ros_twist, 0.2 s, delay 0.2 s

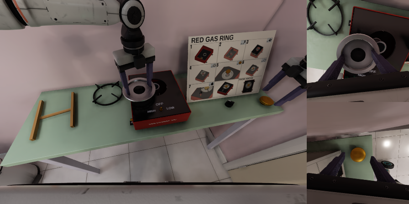R 500 -577 57, 0 0 -100, -100 6 0, 86. L 489 62 125, -1 1 -100, 51 -86 -2, 90. Base. Head 0 52. Camera 145 0 465, 61 0 -79, 0 -100 0

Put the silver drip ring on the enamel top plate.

right_twist: {linear: {x: 0.000, y: 0.000, z: 0.000}, angular: {x: 0.00, y: 0.00, z: 0.00}}
right_gripper: {position: 0.086}
left_twist: {linear: {x: 0.080, y: -0.111, z: -0.045}, angular: {x: 0.00, y: -0.03, z: -0.53}}
left_gripper: {position: 0.100}
cmd_vel: {linear: {x: 0.000, y: 0.000}, angular: {z: 0.00}}
head: {pan: 0.00, tilt: 0.00}
